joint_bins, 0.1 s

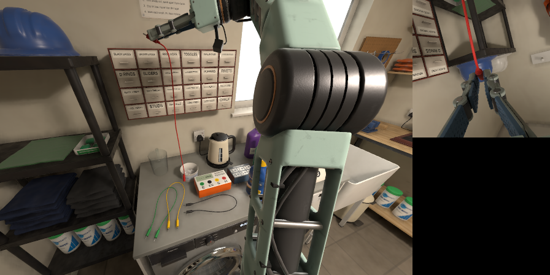R joints 33 11 11 56 72 91 113, 533 66 1656, 46 85 -26, -88 47 0, 11. Torso joints 441. Base. Camera 5 104 1603, 82 -29 -50, -34 -94 0

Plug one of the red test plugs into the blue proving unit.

129 124 128 136 123 139 119 1 128 128 128 128
